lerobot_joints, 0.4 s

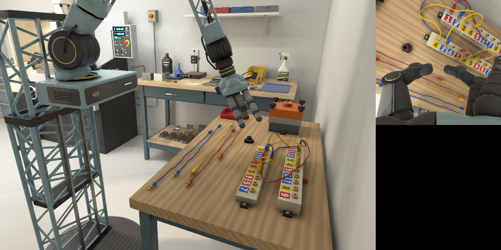R joints -11 32 12 124 95 -13 -9, 662 189 1037, 40 2 -92, 32 -94 12, 23, tips 0 -24 158, 30 125 157, 0 22 160, -30 125 157. Torso joints 650. Base. Camera 775 -762 1350, -32 88 -35, 94 34 0
{"j1.pos": -10.6, "j2.pos": 31.9, "j3.pos": 11.6, "j4.pos": 124.4, "j5.pos": 95.1, "j6.pos": -12.7, "j7.pos": -8.8, "grip.pos": 15, "thumb_x.pos": 0.0, "thumb_y.pos": -24.4, "thumb_z.pos": 158.0, "index_x.pos": 30.3, "index_y.pos": 125.0, "index_z.pos": 156.5, "middle_x.pos": 0.0, "middle_y.pos": 22.3, "middle_z.pos": 160.2, "ring_x.pos": -30.3, "ring_y.pos": 124.6, "ring_z.pos": 157.1, "t1.pos": 649.9, "forward.pos": 0.0, "left.pos": 0.0, "turn_left.pos": 0.0}

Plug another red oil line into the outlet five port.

{"j1.pos": 2.4, "j2.pos": 34.4, "j3.pos": 25.7, "j4.pos": 122.3, "j5.pos": 114.6, "j6.pos": -20.6, "j7.pos": -41.9, "grip.pos": 15, "thumb_x.pos": 0.0, "thumb_y.pos": -24.2, "thumb_z.pos": 158.0, "index_x.pos": 30.3, "index_y.pos": 125.6, "index_z.pos": 155.9, "middle_x.pos": 0.0, "middle_y.pos": 22.0, "middle_z.pos": 160.1, "ring_x.pos": -30.3, "ring_y.pos": 124.4, "ring_z.pos": 157.2, "t1.pos": 649.6, "forward.pos": 0.0, "left.pos": 0.0, "turn_left.pos": 0.0}
